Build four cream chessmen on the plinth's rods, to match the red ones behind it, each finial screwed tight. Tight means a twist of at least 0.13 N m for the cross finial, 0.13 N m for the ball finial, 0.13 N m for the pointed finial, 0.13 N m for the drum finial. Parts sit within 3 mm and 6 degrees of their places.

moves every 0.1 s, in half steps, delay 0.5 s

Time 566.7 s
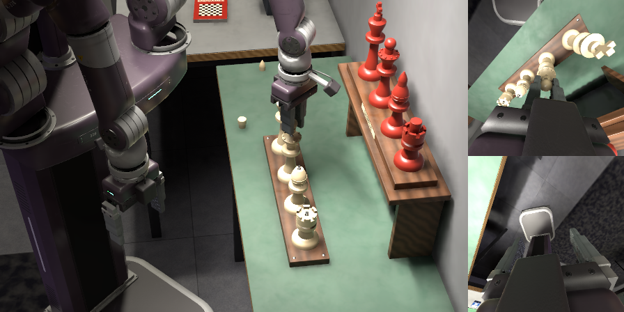C541 R449743478499600500436500423094e430619490 L526749554500600500571500570022e500628565

hold
L498496501
hold
hold
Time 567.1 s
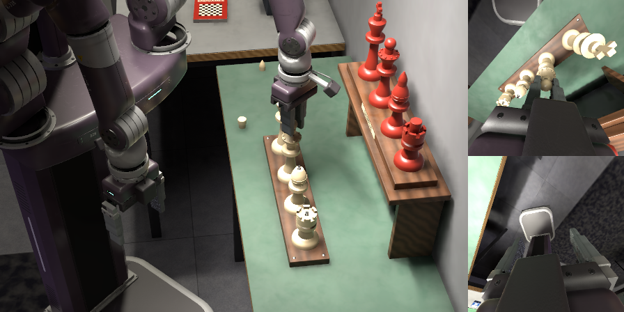C541 R449743478499600500436500423094e430619490 L526750554500600500571500570022e500628565

L497502500
L497506500
L498506501
L498504501
L498502501
L498502501
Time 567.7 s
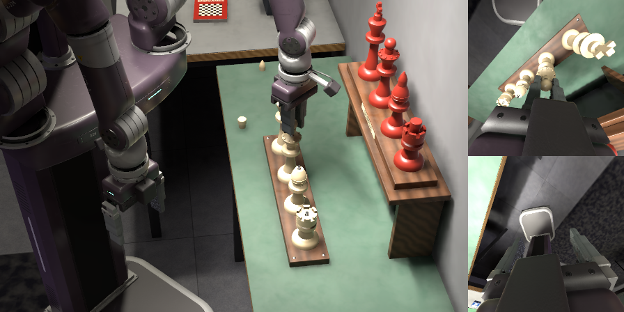C541 R449743478499600500436500423094e430619490 L526749554500600500571500570022e500628565

L498502501
L498502501
L498498501
hold
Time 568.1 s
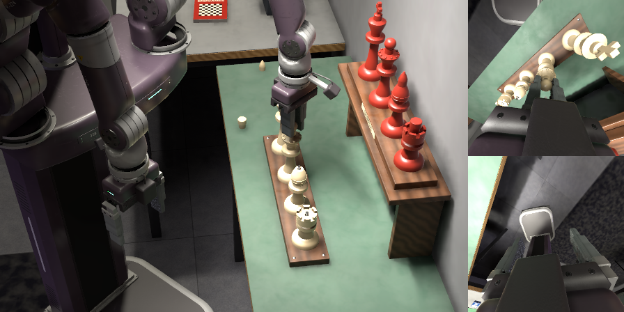C541 R449743478499600500436500423094e430619490 L526751554500600500571500570022e501629565

hold
hold
hold
hold
L497498500502528499490
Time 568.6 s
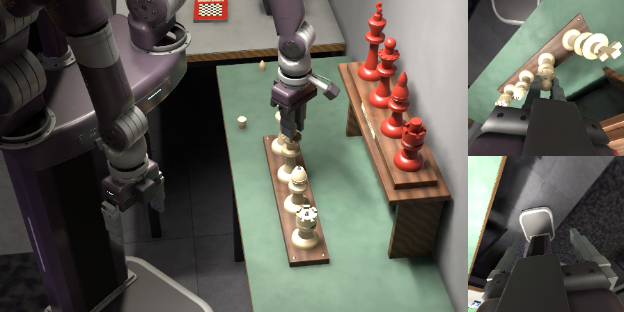C541 R449743478499600500436500423094e430619490 L526751554500600500571500570022e501630565

L496500498502560499500
L496500498500586500500
L496500498500604500500
L496500498500612500500
L496500498500612500500
